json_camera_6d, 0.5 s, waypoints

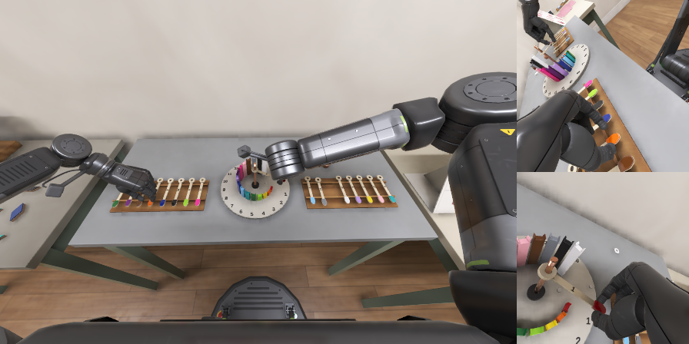R 77 22 568, 0 64 77, 36 -72 59, 2, tips 15 34 124, 16 59 125, 7 44 65, -9 41 58, -20 37 55. L -370 88 571, 0 64 77, -100 -5 4, 12, tips 15 -28 124, 15 -65 125, 6 -44 74, -10 -40 66, -21 -39 60. Base. Head 0 49. Camera 1396, 0 -64 -77
{"right": {"position": [0.077, 0.022, 0.568], "rotation": [-0.932, -0.282, 0.228, 0.363, -0.718, 0.594], "gripper": 0.002, "thumb": [0.015, 0.034, 0.124], "index": [0.016, 0.059, 0.125], "middle": [0.007, 0.044, 0.065], "ring": [-0.009, 0.041, 0.058], "little": [-0.020, 0.037, 0.055]}, "left": {"position": [-0.370, 0.088, 0.571], "rotation": [-0.062, 0.768, -0.638, -0.998, -0.048, 0.039], "gripper": 0.012, "thumb": [0.015, -0.028, 0.124], "index": [0.015, -0.065, 0.125], "middle": [0.006, -0.044, 0.074], "ring": [-0.010, -0.040, 0.066], "little": [-0.021, -0.039, 0.060]}, "base": [0.000, 0.000, 0.000], "head": [-0.003, 0.849]}

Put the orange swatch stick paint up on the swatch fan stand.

{"right": {"position": [0.078, 0.062, 0.616], "rotation": [-0.932, -0.279, 0.231, 0.362, -0.717, 0.596], "gripper": 0.000, "thumb": [0.016, 0.044, 0.120], "index": [0.018, 0.049, 0.121], "middle": [0.006, 0.044, 0.065], "ring": [-0.010, 0.041, 0.058], "little": [-0.020, 0.038, 0.055]}, "left": {"position": [-0.370, 0.102, 0.588], "rotation": [-0.054, 0.771, -0.635, -0.999, -0.042, 0.034], "gripper": 0.012, "thumb": [0.015, -0.028, 0.124], "index": [0.015, -0.066, 0.125], "middle": [0.006, -0.044, 0.075], "ring": [-0.010, -0.040, 0.066], "little": [-0.021, -0.039, 0.060]}, "base": [0.000, 0.000, 0.000], "head": [-0.002, 0.846]}
